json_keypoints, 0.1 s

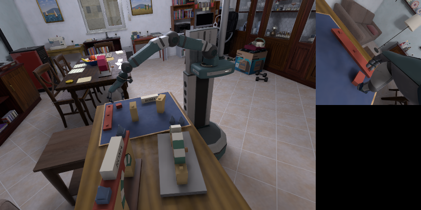R 179 -752 78, -3 0 -100, 18 -98 0, 57, tips 15 11 125, 21 82 126, 4 83 125. Base. Camera 1160 -640 589, -84 15 -53, 23 97 -9
{"arm": {"points": [183.1, -751.1, 197.6, 172.3, -714.1, 77.7, 186.2, -789.3, 77.6], "thumb": [14.9, 10.8, 124.6], "index": [21.3, 82.0, 125.6], "middle": [3.6, 82.7, 125.4]}, "base": [0.0, 0.0, 0.000]}

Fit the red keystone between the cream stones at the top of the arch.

{"arm": {"points": [183.4, -750.9, 193.0, 172.1, -714.3, 73.0, 186.5, -789.6, 73.1], "thumb": [15.3, 10.6, 124.6], "index": [21.3, 81.9, 125.6], "middle": [3.7, 83.4, 125.4]}}
